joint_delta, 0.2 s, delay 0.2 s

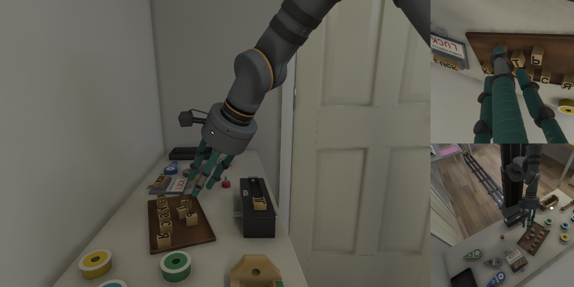R joints -3 31 19 119 3 11 81, 635 -206 85, 49 -24 -84, -75 39 -54, 40. Torso joints 664. Base. Camera 459 311 320, 24 -94 -25, -97 -24 -4

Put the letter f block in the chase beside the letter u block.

R142874649282135571931500 B500500500
